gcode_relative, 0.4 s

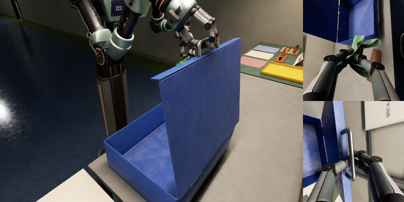R 651 -177 1335, 74 28 -61, 63 -1 78, 0, tips 0 -5 144, 12 0 145, -12 0 145. L 378 173 1144, 57 -47 -68, -77 0 -64, 0, tips 0 8 147, 12 -6 148, -12 -7 148. Base. Camera 866 -637 1458, -58 62 -54, 73 69 0

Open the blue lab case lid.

T1 G91 G1 X41.0 Y0.4 Z7.2 A-0.4 B3.9 C-0.1 S0.0
T1 M100 (thumb) 0.0 -7.9 3.9
T1 M100 (index) 0.0 6.1 2.9
T1 M100 (middle) 0.0 7.0 2.9
